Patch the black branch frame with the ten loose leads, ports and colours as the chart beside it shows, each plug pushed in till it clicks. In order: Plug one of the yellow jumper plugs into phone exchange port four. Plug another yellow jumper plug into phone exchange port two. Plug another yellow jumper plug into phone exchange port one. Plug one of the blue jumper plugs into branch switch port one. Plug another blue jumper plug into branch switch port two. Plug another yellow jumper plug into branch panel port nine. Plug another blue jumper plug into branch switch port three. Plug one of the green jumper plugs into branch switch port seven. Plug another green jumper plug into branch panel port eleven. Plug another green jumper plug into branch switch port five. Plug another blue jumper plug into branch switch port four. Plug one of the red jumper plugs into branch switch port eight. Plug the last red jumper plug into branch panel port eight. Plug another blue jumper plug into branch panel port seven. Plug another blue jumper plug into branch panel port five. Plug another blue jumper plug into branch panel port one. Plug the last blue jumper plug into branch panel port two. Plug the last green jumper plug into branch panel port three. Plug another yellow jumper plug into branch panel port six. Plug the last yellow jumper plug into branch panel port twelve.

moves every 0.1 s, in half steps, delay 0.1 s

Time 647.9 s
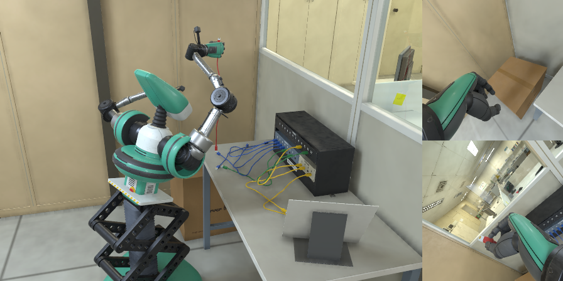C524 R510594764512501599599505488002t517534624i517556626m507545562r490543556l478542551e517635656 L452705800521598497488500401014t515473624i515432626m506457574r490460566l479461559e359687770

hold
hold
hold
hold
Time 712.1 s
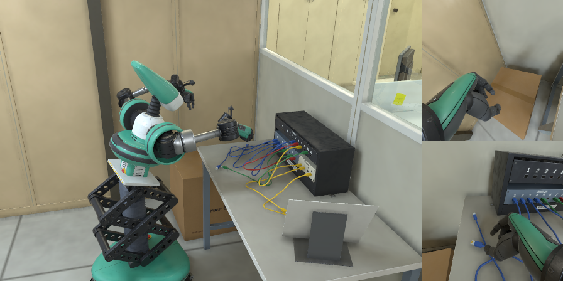C524 R553737787514585551598497478014t515526625i515567625m506544574r490540566l478539560e523681684 L470705831520598492465500406014t515473624i515432626m506457574r490460566l479461559e372688824

R502508504
hold
R500500500
hold
R502502501
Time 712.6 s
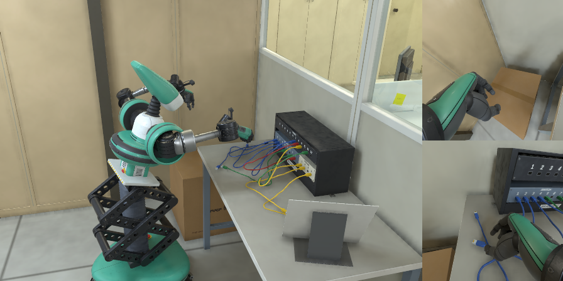C524 R554739788515585551598496479014t515526625i515567625m506544574r490540566l478539560e522683685 L470705831520598492465500406014t515473624i515432626m506457574r490460566l479461559e372688824

R502506508
R503516515
R505526524
R506534526500502500500t500505500i500497500
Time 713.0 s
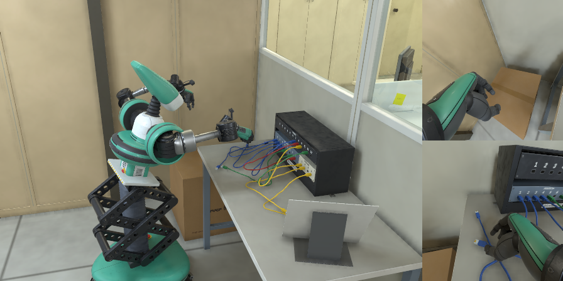C524 R555741791514585551598496479014t515526625i515567625m506544574r490540566l478539560e522684687 L470705831520598492465500406014t515473624i515432626m506457574r490460566l479461559e372687824

R506534522t500506500i500496500
R504532514i500496500
R502522508502500501500t500505500i500496500
R500516504t500505500i500496500
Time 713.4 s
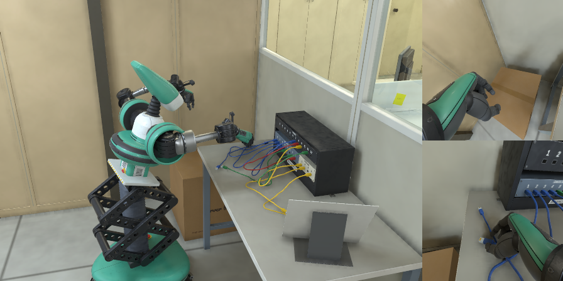C524 R556748795515585551597496478007t515532625i515563625m506544574r490540566l478539560e520688692 L470705831520598492465500406014t515473624i515432626m506457574r490460566l479461559e372688824

R500508500500500500500t500505500i501496500
Rt500501500i501495500
R500502500t500507498i501494498
R500504500t501515494i502485494m500500497r500500497l501501498
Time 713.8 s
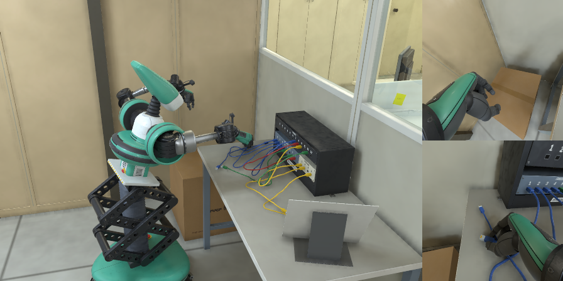C524 R556750795514585551597497478003t515534625i516561626m506544574r490540566l478539560e519689693 L470705831520598492465500406014t515473624i515432626m506457574r490460566l479461559e372687824

Rt503524490i504478490
Rm500500497r500500497l501501497
R500500500t502523491i502478491m500500497r500500497
Rt503522491i496478490m500500497l501500498
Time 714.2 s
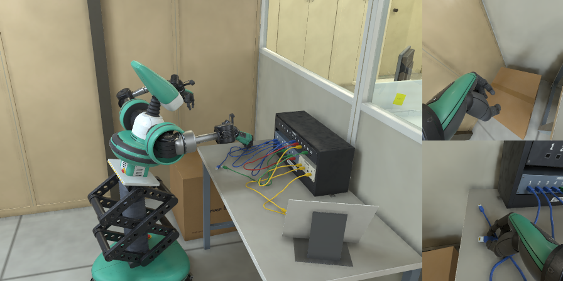C524 R556750795514585551597497478000t514538624i525558625m506544571r490540563l479540557e519690693 L470705831520598492465500406014t515473624i515432626m506457574r490460566l479461559e372688824

Rt506521491i495478490m500500497r500500497l500500498
hold
Rt511520491m500500497r500501497l500500498
Rt512523491i503479491m500500497r500501497l500501498
